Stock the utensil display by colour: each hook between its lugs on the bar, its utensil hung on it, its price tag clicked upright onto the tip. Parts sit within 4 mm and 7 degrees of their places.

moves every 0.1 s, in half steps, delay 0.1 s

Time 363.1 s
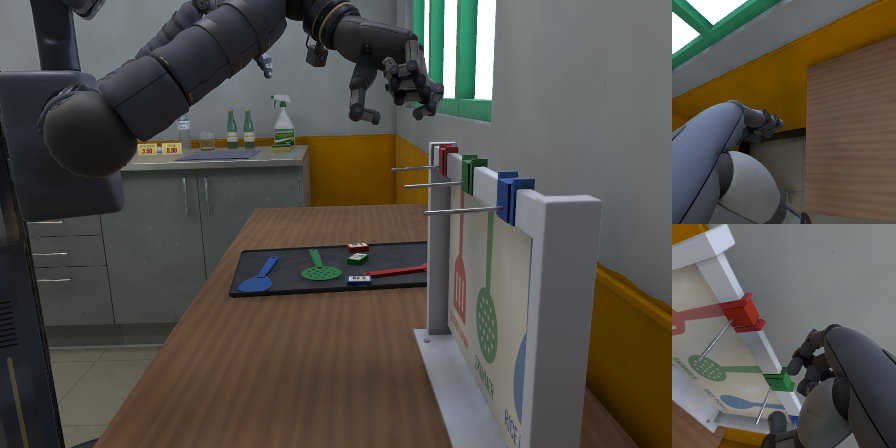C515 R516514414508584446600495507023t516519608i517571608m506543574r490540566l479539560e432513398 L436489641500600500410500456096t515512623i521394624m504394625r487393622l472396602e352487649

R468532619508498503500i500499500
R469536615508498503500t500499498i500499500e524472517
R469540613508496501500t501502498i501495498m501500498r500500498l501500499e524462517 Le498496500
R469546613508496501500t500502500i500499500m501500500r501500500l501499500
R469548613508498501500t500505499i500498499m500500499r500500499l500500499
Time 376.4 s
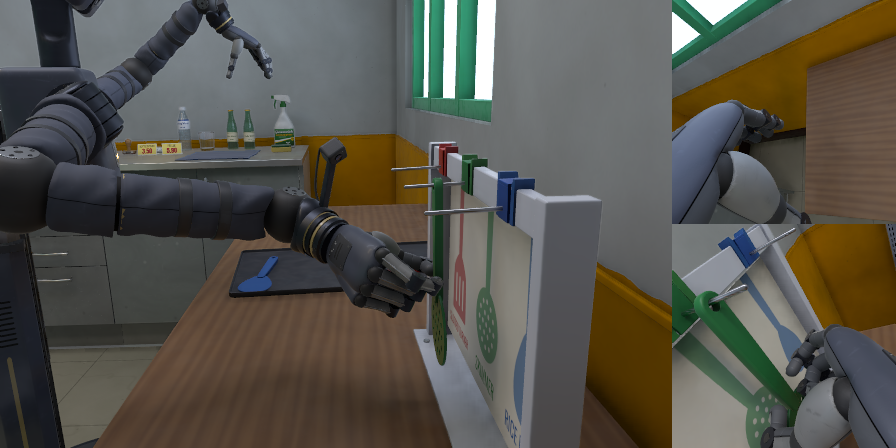C515 R527556389592538494495496400018t517523607i517570607m506543574r490540566l479539559e410528391 L436489641500600500410500456096t515512623i521394624m504394625r487393622l472396602e351486649

R449500508498496500500e444524496
R445502524496490502500e442520497
R454506547491482507500
R471510573485474510500
R489514593479466512500
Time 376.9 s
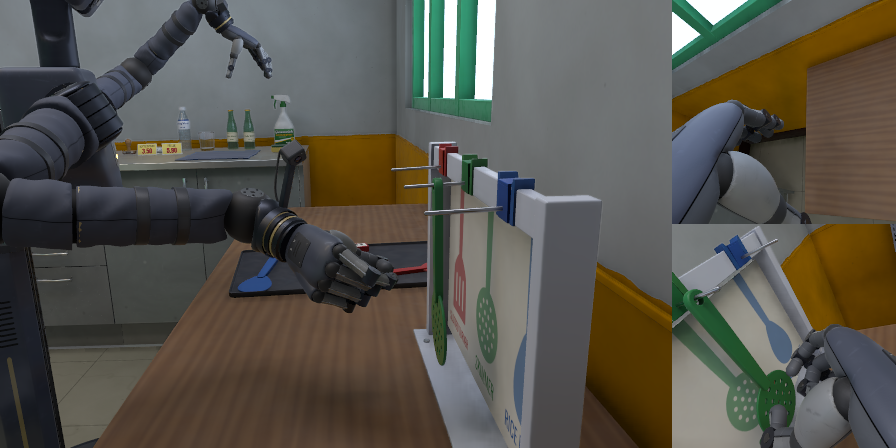C515 R515558399591542502507490401018t517523607i517570607m506543574r490540566l479539559e398531390 L436489641500600500410500456096t515512623i521394624m504394625r487393622l472396602e351486649

R502516607474458515500
R507518612472456517500
R508518608470458517500
R506516601466460516500
R507516597464460516500
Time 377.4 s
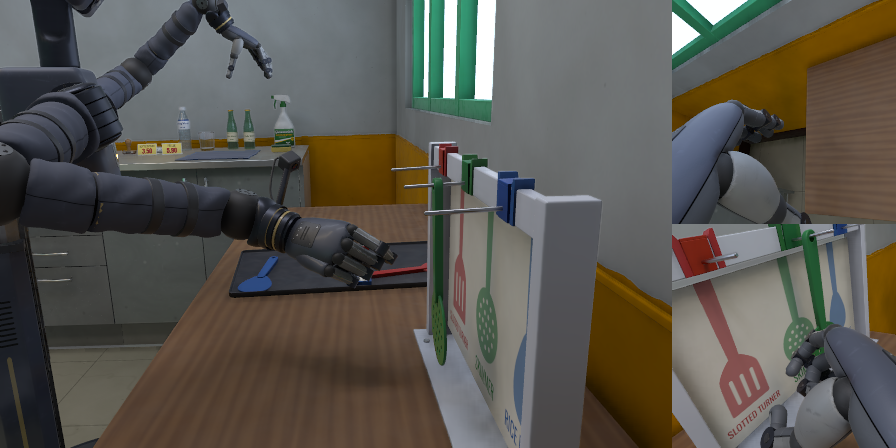C515 R516563429579558521546468417018t517523607i517570607m506543574r490540566l479539559e407523390 L436489641500600500410500456096t515512623i521394624m504394625r487393622l472396602e351486649

R509516594462462516500e565460510
R510516590460464514500e573456514
R508518589458466511500
R508516586459466509500
R511516582457466509500
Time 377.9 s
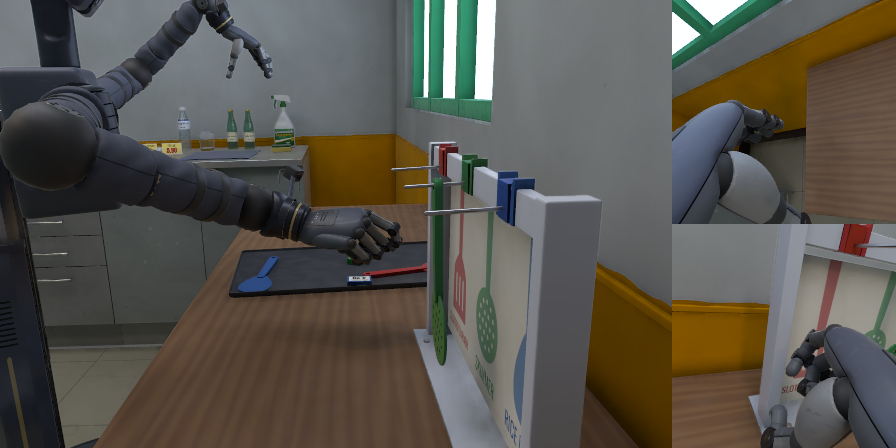C515 R517568455562576519575449457018t517523607i517570607m506543574r490540566l479539559e425515394 L436489641500600500410500456096t515512623i521394624m504394625r487393622l472396602e351486649

R511516576457466507500
R510516574457466503500
R510516574456468501500
R512516570456466499500
R512518568458466497500
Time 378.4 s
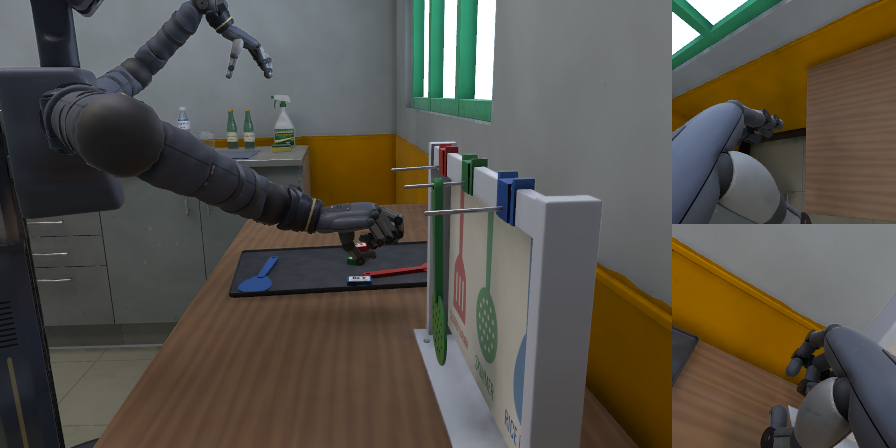C515 R520573474557582504582443505018t517523607i517570607m506543574r490540566l479539559e441514403 L436489641500600500410500456096t515512623i521394624m504394625r487393622l472396602e351486649

R513518564458464495500
R513516560459462493500
R513516558460462493500
R514516556462462494500
R516516552464460494500
